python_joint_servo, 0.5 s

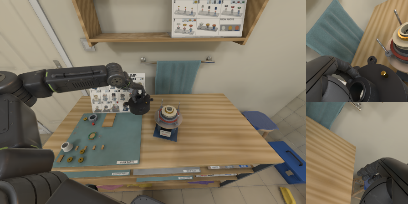R joints 26 108 -4 119 99 -68 29, 419 -384 383, 0 0 -100, 100 0 0, 81, tips 13 -10 103, 18 89 104, 3 90 105, -11 90 102, -24 88 86. L joints 113 65 -112 115 78 -54 36, 520 233 249, 0 0 -100, -94 35 0, 41, tips 13 -12 104, 20 -66 105, 5 -66 105, -9 -36 47, -18 -35 43. Torso joints 715. Base. Head 18 42. Camera 133 26 612, 71 23 -67, 31 -95 0
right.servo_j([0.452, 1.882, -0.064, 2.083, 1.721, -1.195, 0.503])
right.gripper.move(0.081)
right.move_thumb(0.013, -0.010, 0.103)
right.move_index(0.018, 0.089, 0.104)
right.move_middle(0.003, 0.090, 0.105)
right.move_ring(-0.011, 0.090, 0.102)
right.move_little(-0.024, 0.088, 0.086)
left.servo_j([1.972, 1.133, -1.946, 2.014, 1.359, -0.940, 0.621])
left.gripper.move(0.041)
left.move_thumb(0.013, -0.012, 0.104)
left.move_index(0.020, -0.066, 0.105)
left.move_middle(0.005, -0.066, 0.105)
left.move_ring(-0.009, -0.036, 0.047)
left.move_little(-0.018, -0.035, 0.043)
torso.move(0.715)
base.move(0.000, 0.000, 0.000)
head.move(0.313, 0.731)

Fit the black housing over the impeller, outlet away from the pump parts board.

right.servo_j([0.456, 1.882, -0.068, 2.083, 1.721, -1.195, 0.503])
left.servo_j([1.959, 0.969, -1.800, 1.817, 1.786, -0.963, 0.026])
left.gripper.move(0.026)
left.move_thumb(0.014, -0.030, 0.101)
left.move_index(0.019, -0.057, 0.104)
left.move_middle(0.005, -0.058, 0.103)
